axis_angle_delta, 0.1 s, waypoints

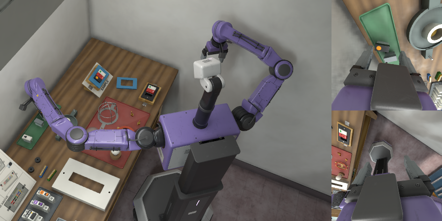R 383 -183 326, 0 0 -100, 0 -100 0, 94. L 426 674 63, 0 0 -100, -93 -38 0, 76. Base. Camera -673 545 1632, 51 -26 -82, -29 -95 12

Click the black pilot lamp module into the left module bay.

right position: 0.0 -0.1 0.0
left position: -0.1 0.3 -0.8; rotation: 0.93 -0.20 -0.31 0.1
